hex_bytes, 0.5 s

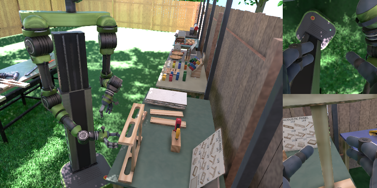R -97 835 935, 92 0 -39, -39 0 -92, 55, tips 0 -36 145, 12 35 146, -12 35 146. L -212 742 1108, -16 99 -3, -44 -9 -89, 54, tips 0 36 145, 12 -35 146, -12 -35 146. Base. Camera 1867, 3 46 89, 100 -6 0

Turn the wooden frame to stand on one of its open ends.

7F78168098008008008FD80080080080080080080080080080A81380580080080090C800800800800800800800800800A6F324ACD
